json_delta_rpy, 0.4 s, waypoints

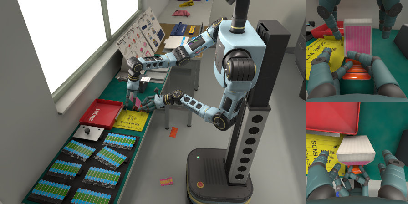R 570 -12 876, 14 -5 -99, -5 -100 4, 112, tips 19 -72 129, 19 66 131, -19 62 131, -19 -49 131. L 513 -6 829, 95 -4 -30, -4 -100 0, 36, tips 19 -14 117, 19 -66 131, -19 -18 131, -19 19 131. Base. Camera 335 1083 1675, 9 -79 -60, -100 -8 -3

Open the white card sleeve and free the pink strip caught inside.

{"right": {"position": {"x": 0.8, "y": 0.7, "z": -1.6}, "rotation": {"roll": 0.1, "pitch": 0.1, "yaw": 0.1}, "thumb": {"thumb_x": 0.1, "thumb_y": -0.5, "thumb_z": 0.5}, "index": {"index_x": 0.0, "index_y": -0.1, "index_z": 0.1}, "middle": {"middle_x": 0.0, "middle_y": -0.1, "middle_z": -0.3}, "ring": {"ring_x": 0.0, "ring_y": -0.2, "ring_z": 0.4}}, "left": {"position": {"x": 0.0, "y": 0.9, "z": -5.8}, "rotation": {"roll": 0.0, "pitch": 0.4, "yaw": 0.0}, "grip": 0.32, "thumb": {"thumb_x": 0.0, "thumb_y": -0.1, "thumb_z": 0.0}, "index": {"index_x": 0.0, "index_y": 1.0, "index_z": 0.2}, "middle": {"middle_x": 0.0, "middle_y": -2.5, "middle_z": -0.2}, "ring": {"ring_x": 0.0, "ring_y": -1.1, "ring_z": -1.2}}, "base": {"forward": -0.1, "left": -0.1, "turn_left": 0.0}}
